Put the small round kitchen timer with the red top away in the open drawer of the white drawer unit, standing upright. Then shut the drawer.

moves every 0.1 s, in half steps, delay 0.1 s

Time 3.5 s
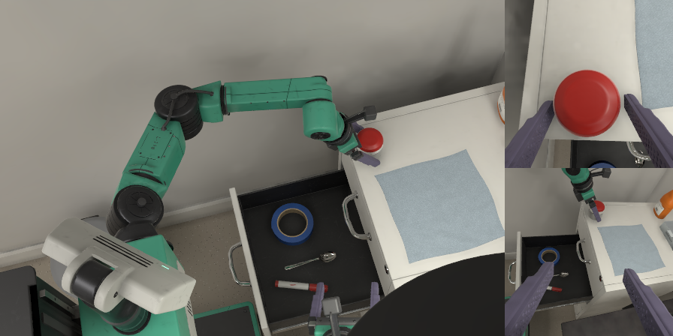C565 R515787323512564576599487495080e492795225 L536854422548586516532500405080e435798418

hold
L498496500500500500460
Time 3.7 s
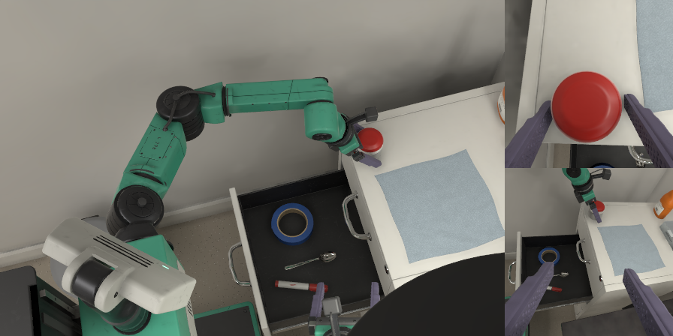C565 R515787323512564576599487495080e492795225 L536855422548586516532500405080e435798418

L498498500500500500460
L500498498500500500460
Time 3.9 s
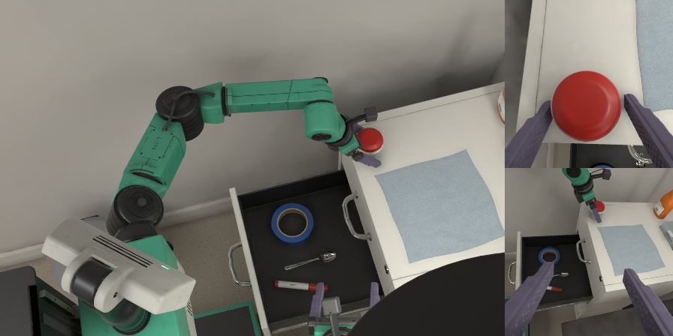C565 R515787323512564576599487495080e492795225 L536855422548586516532500405080e435798418

L498498498500500500490
L498496498500500500490
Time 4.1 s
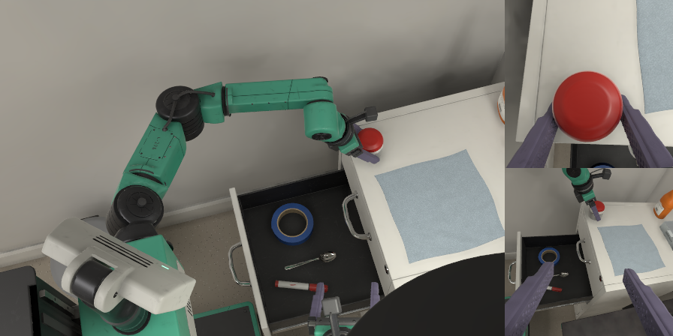C565 R515787323512564576599487495080e492795225 L536855422548586516532500405061e435798418

L498482498500500500490e502488502
L494466498
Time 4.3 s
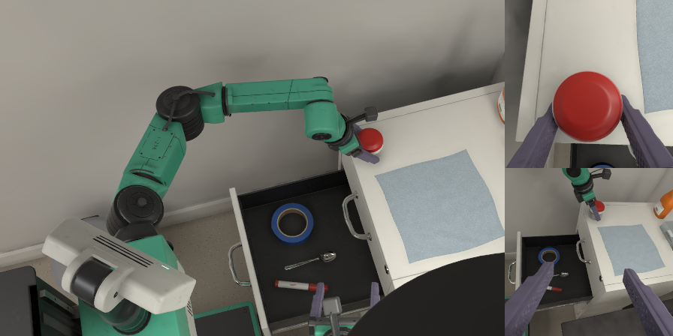C565 R515787323512564576599487495080e492795225 L536854422547587516532500405061e435798418

L482452495
L469446492
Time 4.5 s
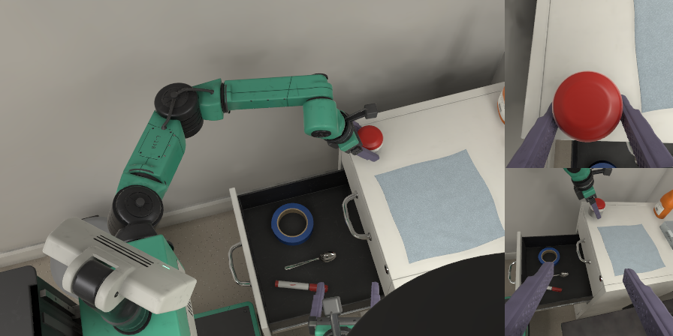C565 R515787323512564576599487495080e492795225 L535850422548586516532500405061e435796419

L465456493
L469474494
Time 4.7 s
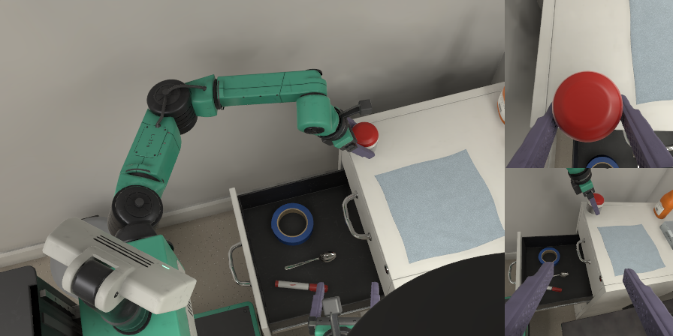C565 R515787323512564576599487495080e492795226 L532845421548586516532500405061e432794420

L484488495
hold
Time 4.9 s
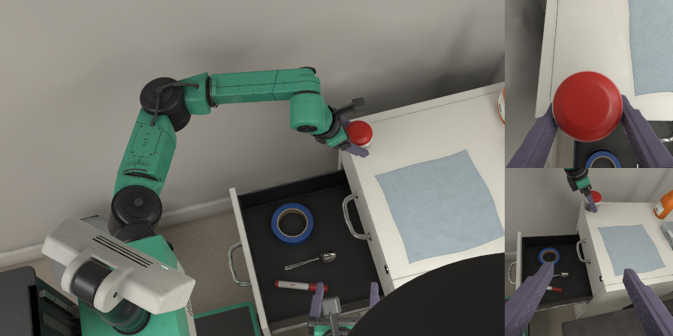C565 R515787323512564576599487495080e492795225 L529843421548586516532500405061e429793420

L498496498
hold
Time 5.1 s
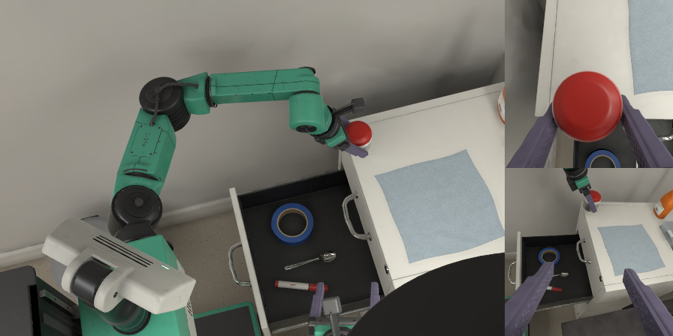C565 R515787323512564576599487495080e492795226 L529843421548586516532500405061e429793420

hold
hold
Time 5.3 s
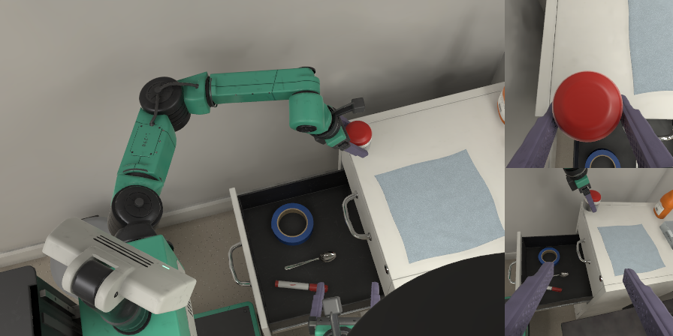C565 R515787323512564576599487495080e492795226 L529843421548586516532500405061e428793420

L480498496500498500500
L459502491500496500500
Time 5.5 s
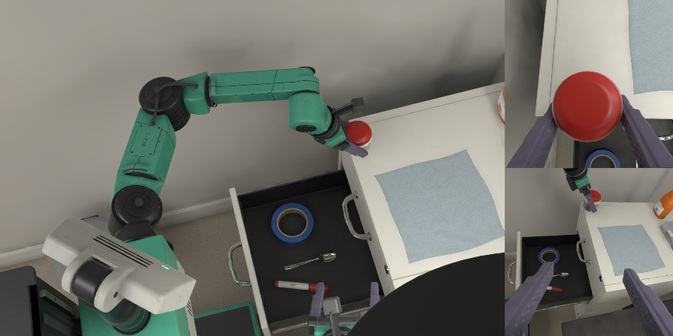C565 R515787323512564576599487495080e492795226 L528843421548586516532500405061e428793420

L437510487500496500500
L423524486500494500500
